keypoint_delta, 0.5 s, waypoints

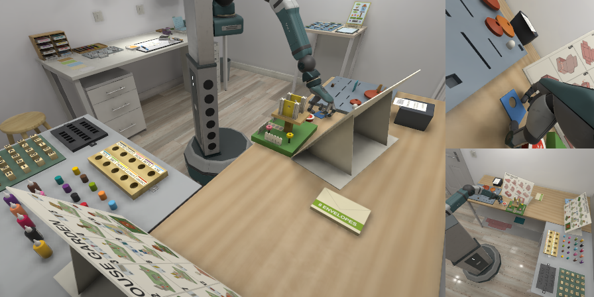R 429 557 936, -13 98 -16, 79 0 -61, 28, tips 16 17 110, 16 76 110, 6 45 65. Base. Camera 1357, -1 62 79, 100 2 0

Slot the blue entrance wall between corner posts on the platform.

R500487500496501503504501497t499496502i499505503m500500506 B500500500
